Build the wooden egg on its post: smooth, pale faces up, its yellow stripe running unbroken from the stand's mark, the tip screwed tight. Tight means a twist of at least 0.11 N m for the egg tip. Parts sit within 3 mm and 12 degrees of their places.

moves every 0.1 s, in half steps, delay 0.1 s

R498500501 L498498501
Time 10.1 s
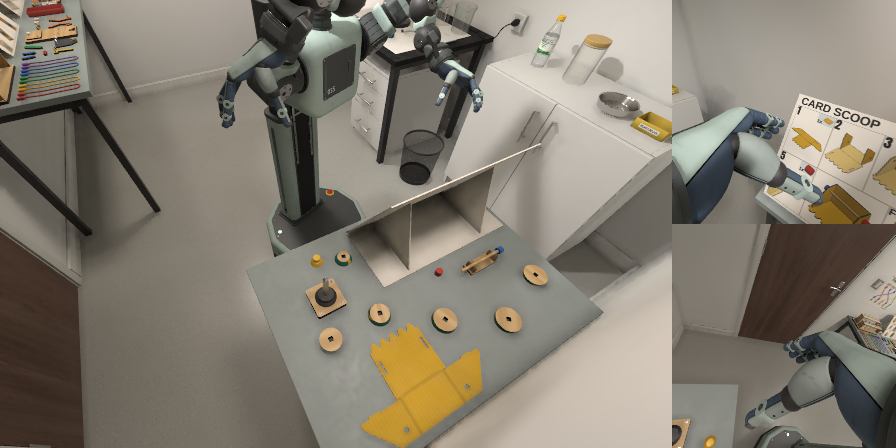C552 R471574357504595468401507508081t513490603i518589604m503589605r489590602e490538439 L582608430487557419402502517080t513510603i518411604m503411605r489410602e585554528

L506494510502504499500
L518484527504512500500
L532474546507520500500
L543466561509526499500
L547462568510532497500
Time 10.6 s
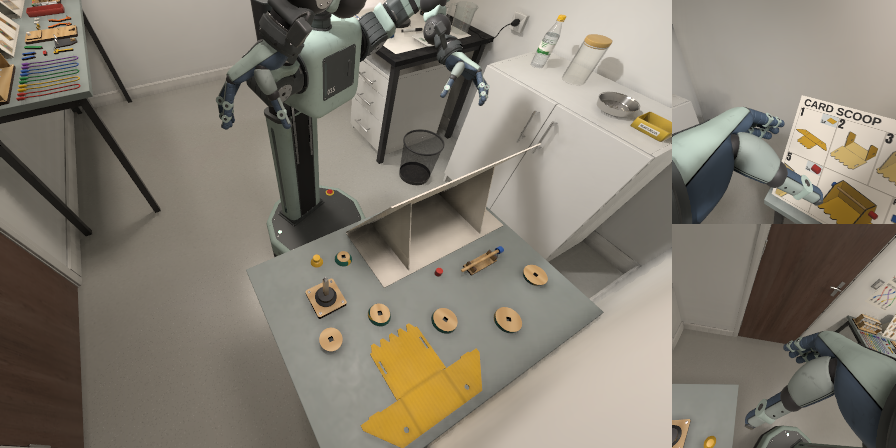C552 R471574357504595468401507508081t513490603i518589604m503589605r489590602e490538439 L588604438477561424404501529080t513510603i518411604m503411605r489410602e590563546

R498498504 L547460568510534497500
L549460567511534496500
L548460565511532496500
L543464561510530494500
L539468554509526495500
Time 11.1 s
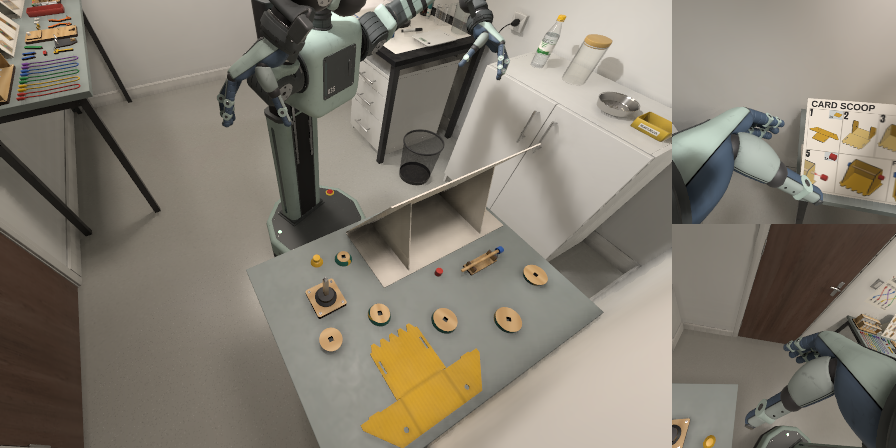C552 R471574357504595468401507508081t513490603i518589604m503589605r489590602e490538439 L600594456460568439417500556080t513510603i518411604m503410605r489410602e589577566

R497500499 L525478539505520497500
L509488516
L499496503502502499500
hold
hold
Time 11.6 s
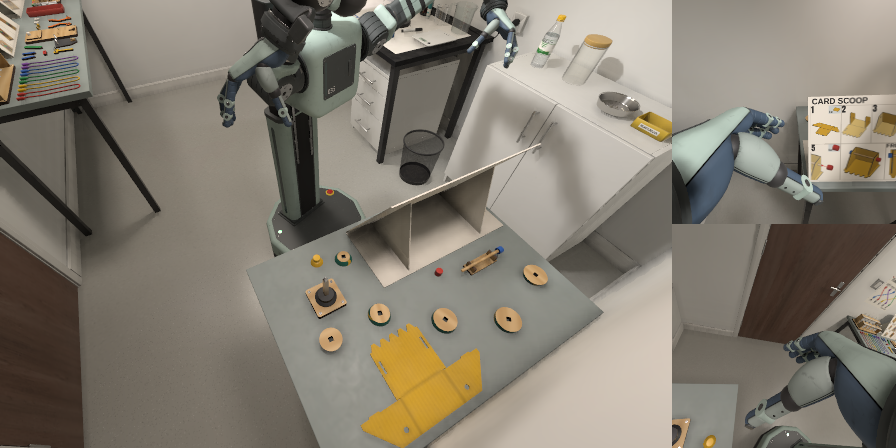C552 R471574357504595468401507508081t513490603i518589604m503589605r489590602e490538439 L604592461455570445422500563080t513510603i518411604m503410605r489410602e589578568

B503500497
B512501488
B524501475
B535501463
B544500455
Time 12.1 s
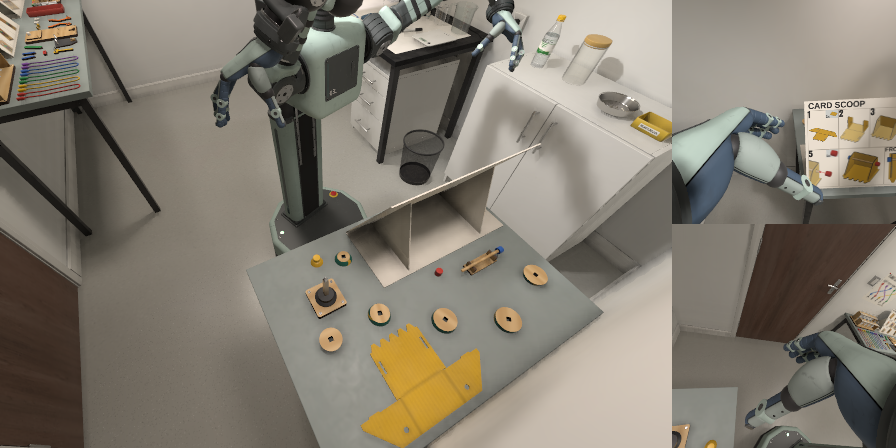C552 R468573354502595467401507514081t513490603i518589604m503589605r489590602e493538433 L607591449452570447426500568080t513510603i518411604m503410605r489410602e599578555

B551500449
B553500445
B553500444
B550500448
B545500454
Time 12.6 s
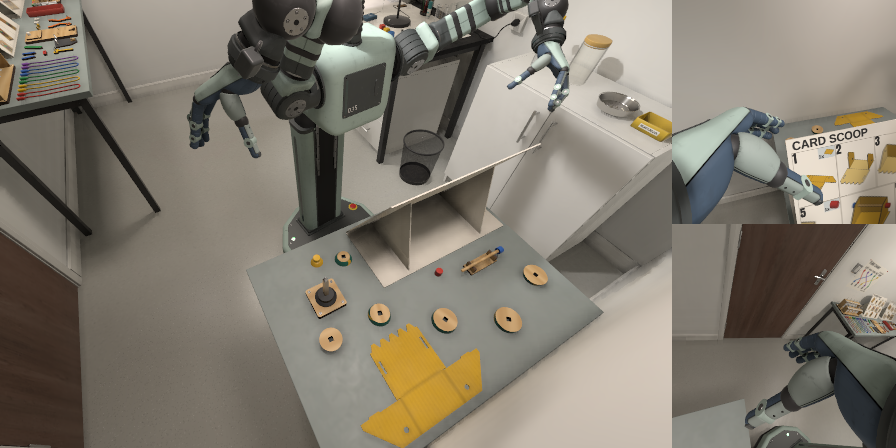C552 R460574339496595468406507533081t513490603i518589604m503589605r489590602e499538413 L614592405443571458441500580080t513510603i518411604m503410605r489410602e626578512

B536500463
B525501473
B513501486
hold
hold
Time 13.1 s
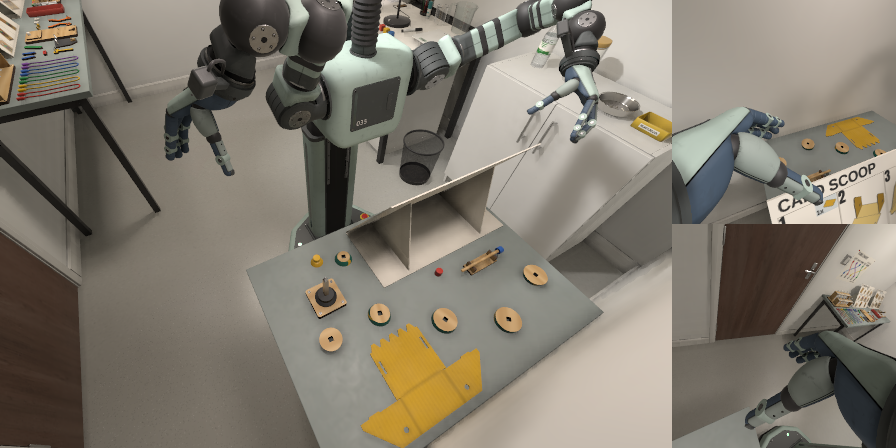C552 R454574334493595469409507540081t513490603i518589604m503589605r489590602e500538405 L614592387440571463448500585080t513510603i518411604m503410605r489410602e635578493

hold
L500502496
hold
hold
hold
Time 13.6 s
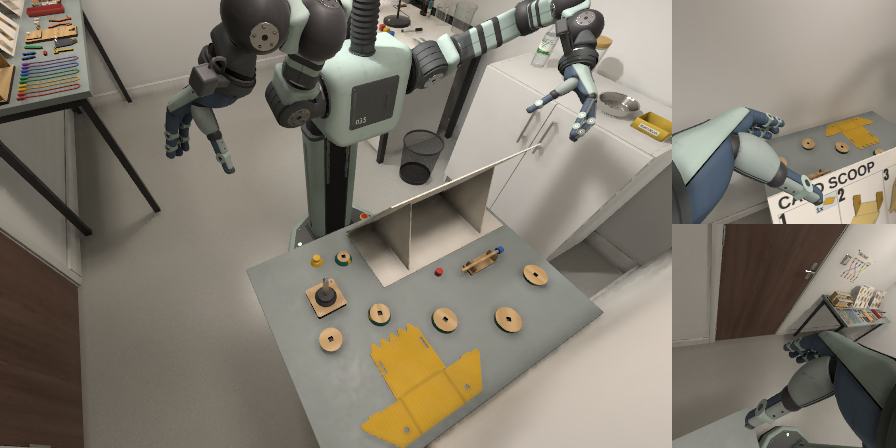C552 R455574333493595469409507540081t513490603i518589604m503589605r489590602e500538405 L614592387440571463447500585080t513510603i518411604m503410605r489410602e635578493

hold
hold
hold
R488512479498488501500
R477526458496474505500
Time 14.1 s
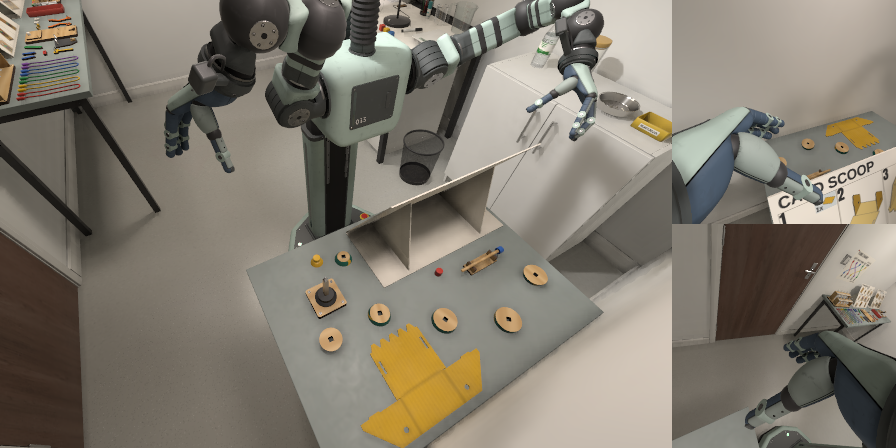C552 R454574332494594468408507538081t513490603i518589604m503589605r489590602e498538405 L614592387440570463447500585080t513510603i518411604m503410605r489410602e635578493

R470536441491460505500
R467542431489454504500
R468548430489452504500
R470554434489452504500
R475564443488452503500e442496497
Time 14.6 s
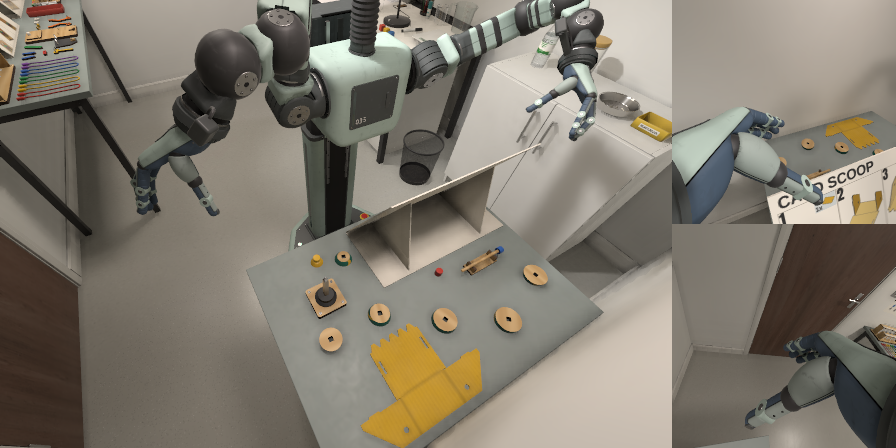C552 R447586315504591459400504499081t513490603i518589604m503589605r489590602e480534405 L614592387440571463448500585080t513510603i518411604m503410605r489410602e635578493

R478578455487452501500e461500497
R482590469486448499500e471502494
R485600479485444497500e459506485
R488604488485444495500e446510476
R491608496487446494500e444518464
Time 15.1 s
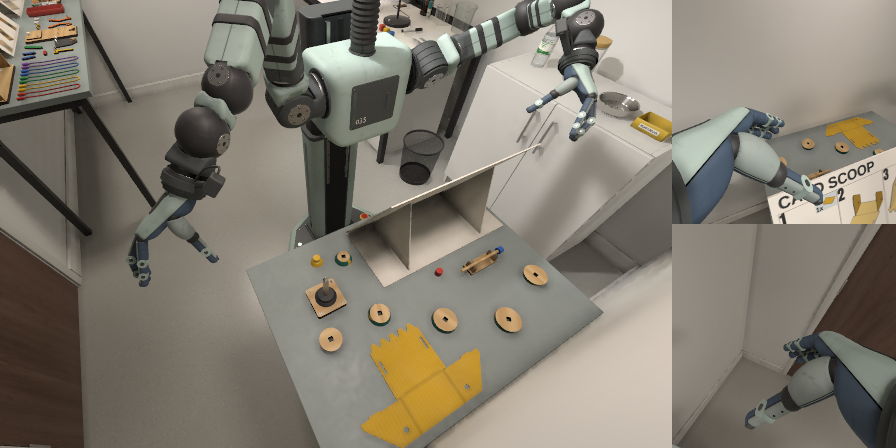C552 R444609306526586455412502453081t513490603i518589604m503589605r489590602e469535402 L614592387440570463448500585080t513510603i518411604m503410605r489410602e635578493

R493604500487448494500e449528449
R494596501489452493500e449538437
R495592503490454492500e443550431
R494588501492454491500e437562428
R493588500492454491500e436576426
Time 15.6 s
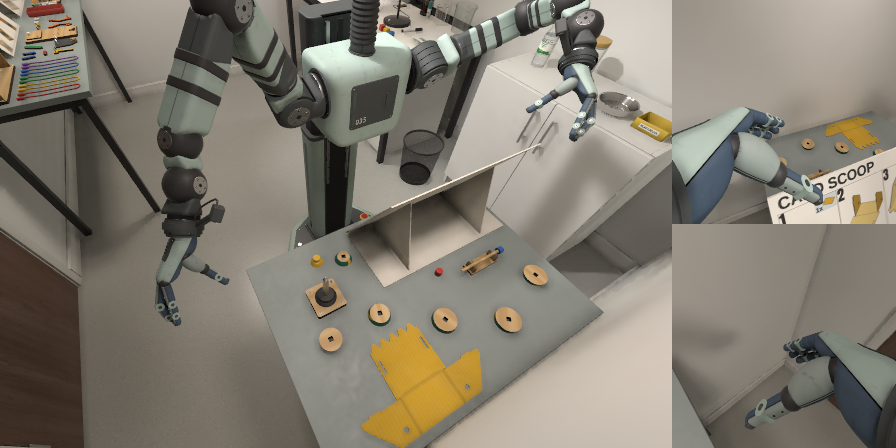C552 R444634306550579464440501420081t513490603i518589604m503589605r489590602e454546386 L614592387440571463447500585080t513510603i518411604m503410605r489410602e635578493

R495586499494454490500e435588429
R496586500494456490500e425598444
R498584501496456489500
R498574501496462489500
R498558501497470490500e439582492
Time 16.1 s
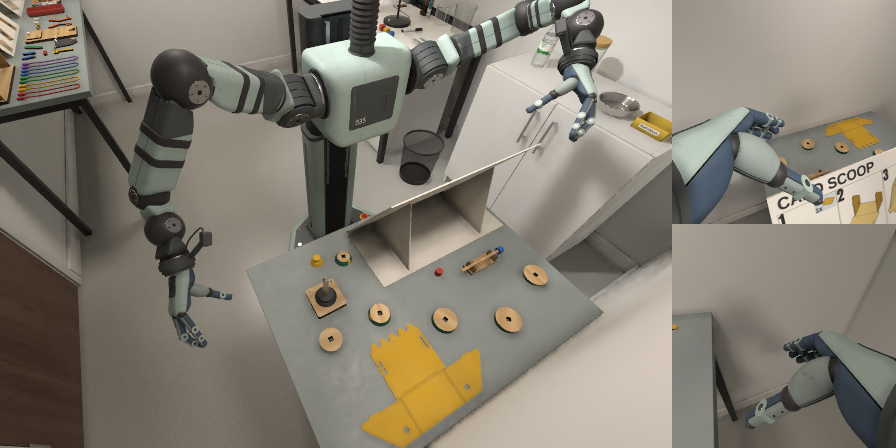C552 R444656306567572484476501403081t513490603i518589604m503589605r489590602e436570373 L614592387440571463447500585080t513510603i518411604m503410605r489410602e635578493

R498532501500482496500e463548501
hold
R504496502
hold
R501498502
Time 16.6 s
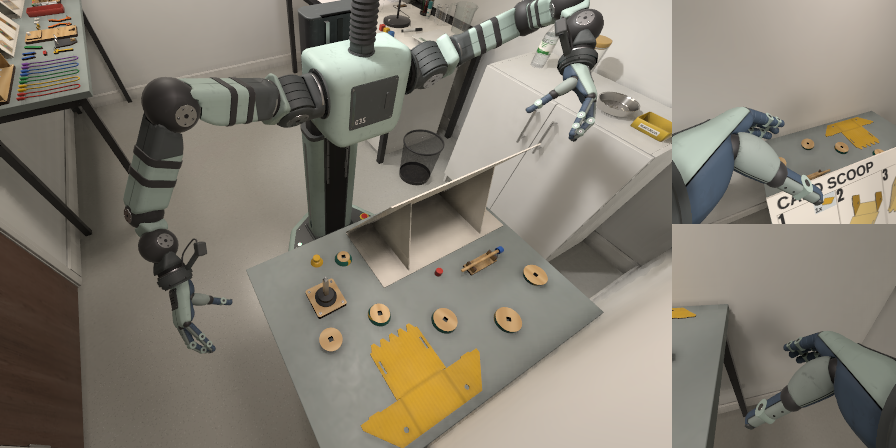C552 R444660306570571489483501401081t513490603i518589604m503589605r489590602e431576373 L614592387440571463447500585080t513510603i518411604m503410605r489410602e635578493

R502500499500502500500
R508504493500506500500
R518510487503510501500e502496499
R528514481505514504500e503494501
R538516478506516506500e506492499
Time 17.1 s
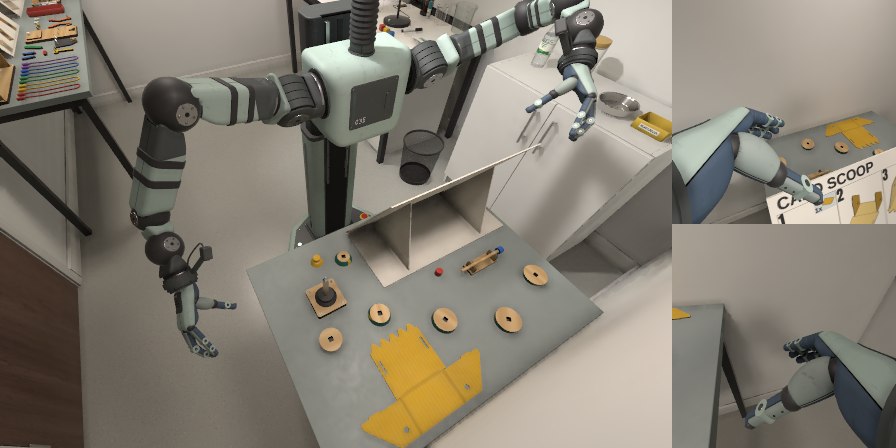C552 R447662303568572486477502403081t513490603i518589604m503589605r489590602e431576373 L614592387440571463447500585080t513510603i518411604m503410605r489410602e635578493

R548518479509516507500e511492496
R555516484509516511500e514486496
R560514492509514516500e515484498
R563506500508512518500e513484499
R558502508508508518500e513486499
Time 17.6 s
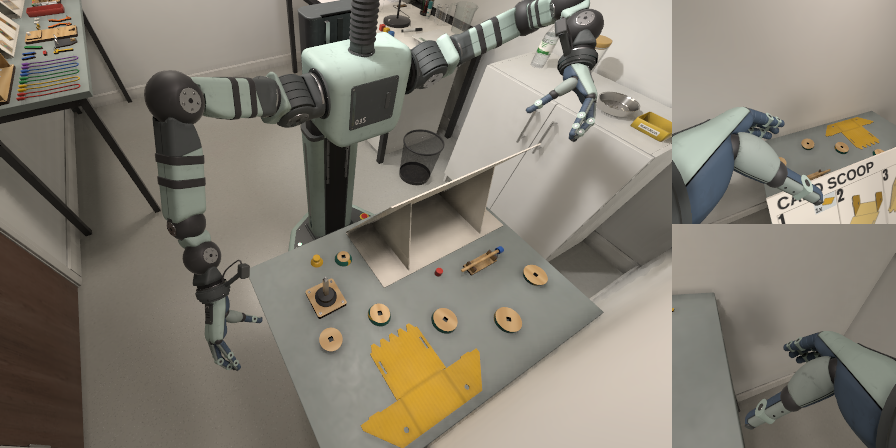C552 R461667299558580483464507407081t513490603i518589604m503589605r489590602e434572373 L614592387440571463447500585080t513510603i518411604m503410605r489410602e635578493

R551494512507506519500e513486499
R543490514504502519500e512488500
R534488515501500518500e511490498
R523490512501500513500e508492498
R514490508501500509500e506496499
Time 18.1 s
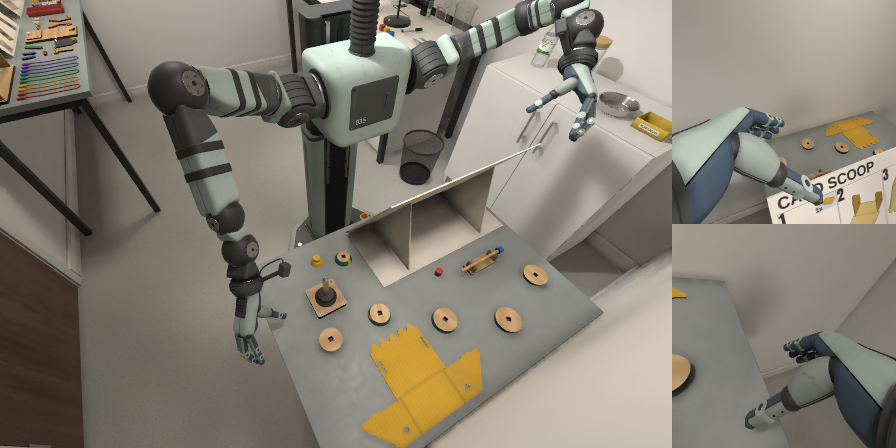C552 R472665302545588484461504408081t513490603i518589604m503589605r489590602e437569373 L614591387440571463447500585080t513510603i518411604m503410605r489410602e635578493

hold
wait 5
R499498503
hold
hold
R499498503
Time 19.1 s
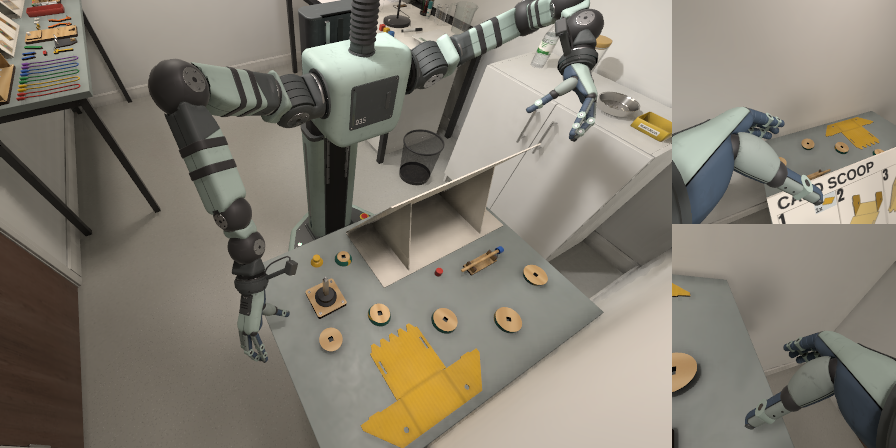C552 R472665302543589485461504408081t513490603i518589604m503589605r489590602e437569373 L614592387440571463447500585080t513510603i518411604m503410605r489410602e635578493

hold
R504498500500500504500
R510498497501500506500e512502488
R518498492503502510500e514506485
R523498491504504511500e521508481
R529494490504506514500e531508477
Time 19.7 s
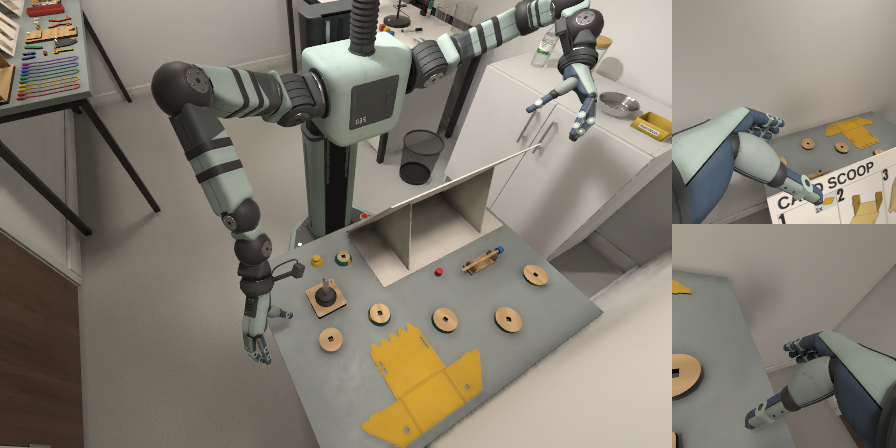C552 R475665301537592486459503409081t513490603i518589604m503589605r489590602e440569371 L614592387440571463447500585080t513510603i518411604m503410605r489410602e635578493

R534490491503506517500e536510474
R540488493503508517500e539512472
R542486496503510517500e542514473
R542482501503510517500e542516473
R542480505502510515500e540518474
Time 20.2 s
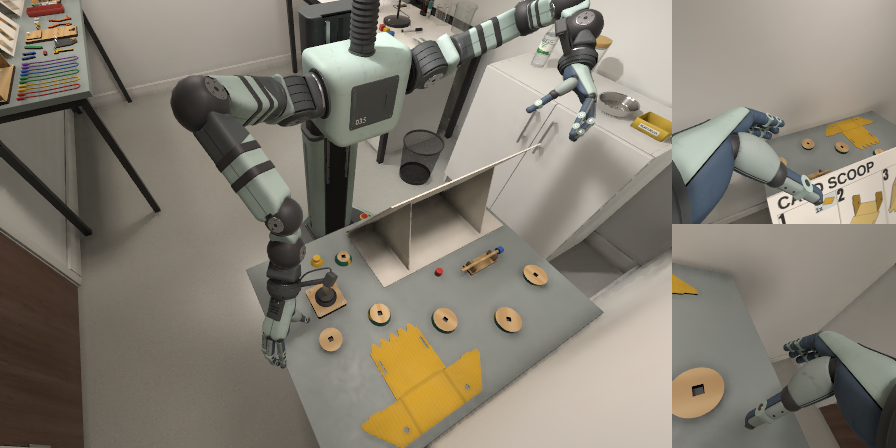C552 R485662299522597487452499412081t513490603i518589604m503589605r489590602e449572364 L614592387440571463447500585080t513510603i518411604m503410605r489410602e635578493

R540480509503512512500e540518477
R533482513502512511500e538520478
R527482514502510511500e533520481
R522482513501508509500e528520484
R517486513501508506500e523516489
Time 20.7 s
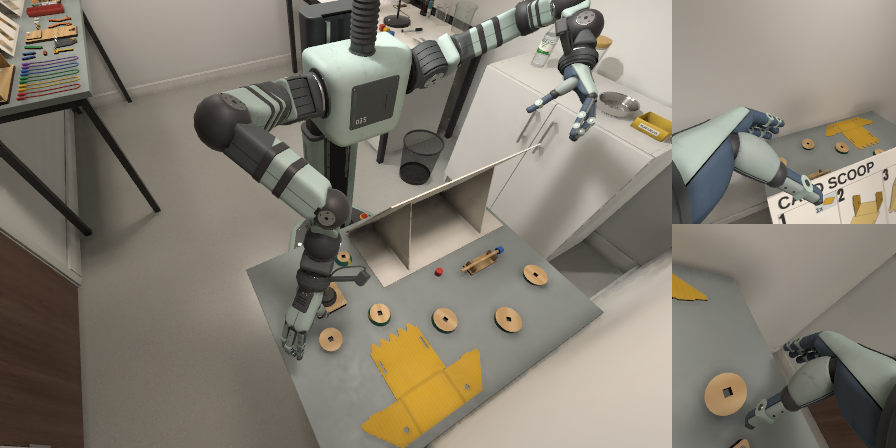C552 R493658302511599487444496417081t513490603i518589604m503589605r489590602e457577359 L614592387440571463447500585080t513510603i518411604m503410605r489410602e635578493

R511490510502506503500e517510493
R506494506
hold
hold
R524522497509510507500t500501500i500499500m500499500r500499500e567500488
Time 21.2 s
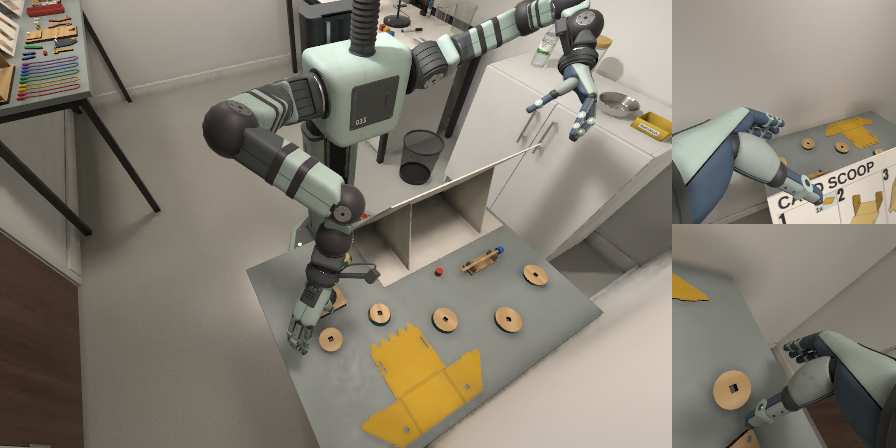C552 R495656303510599488442496419081t513490603i518589604m503589605r489590602e459578359 L614592387440571463447500585080t513510603i518411604m503410605r489410602e635578493

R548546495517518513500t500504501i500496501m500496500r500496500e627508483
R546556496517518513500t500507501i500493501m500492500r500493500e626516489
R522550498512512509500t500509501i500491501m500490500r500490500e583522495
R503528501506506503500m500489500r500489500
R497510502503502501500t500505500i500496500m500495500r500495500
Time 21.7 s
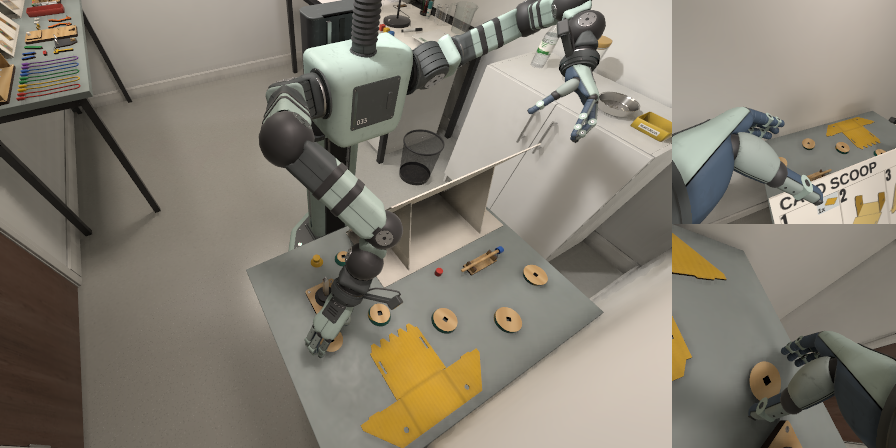C552 R503668302500600500433500426067t513499605i518579606m503579605r490579602e482581356 L615592387439570463447500585080t513510603i518411604m503410605r489410602e635578493

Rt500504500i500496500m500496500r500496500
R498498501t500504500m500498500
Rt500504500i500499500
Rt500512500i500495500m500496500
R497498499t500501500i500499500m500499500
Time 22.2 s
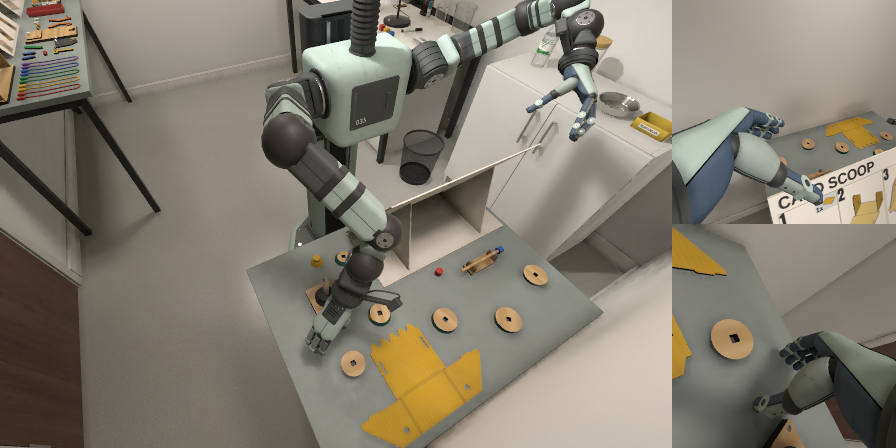C552 R503668302500600500433500426056t513506605i518575606m503574605r490575602e482582356 L614592387440570463447500585080t513510603i518411604m503410605r489410602e635578493

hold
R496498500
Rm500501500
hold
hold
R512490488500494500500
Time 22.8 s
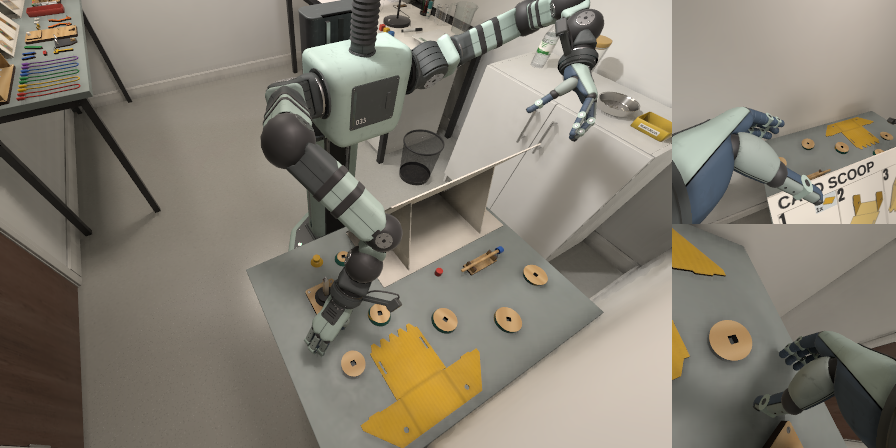C552 R502668302500600500433500426057t513505605i518574606m503574605r490575602e482581356 L614592387440571463447500585080t513510603i518411604m503410605r489410602e635578493

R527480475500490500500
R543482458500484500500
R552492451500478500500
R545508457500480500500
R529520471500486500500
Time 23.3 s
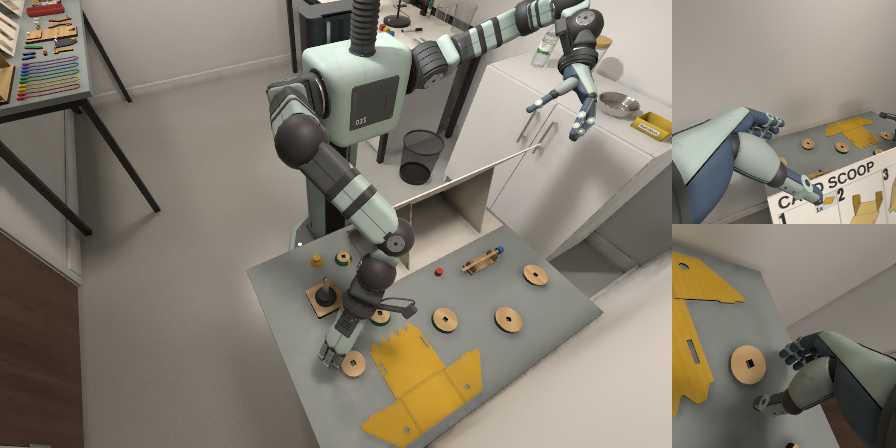C552 R512665292500600500443500418057t513505605i518575606m503574605r490575602e491584357 L614592387440571463447500585080t513510603i518411604m503410605r489410602e635578493

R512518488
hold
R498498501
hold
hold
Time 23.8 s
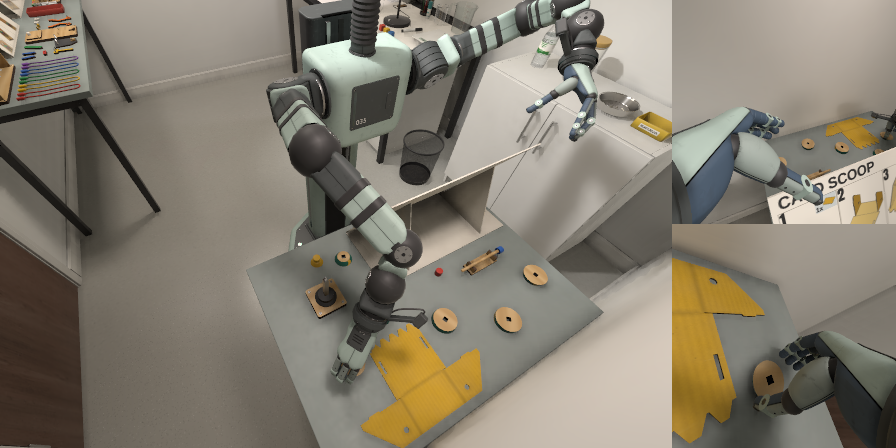C552 R515668290500600500446500416057t513505605i518575606m503574605r490575602e493587356 L614592387440571463447500585080t513510603i518411604m503410605r489410602e635578493

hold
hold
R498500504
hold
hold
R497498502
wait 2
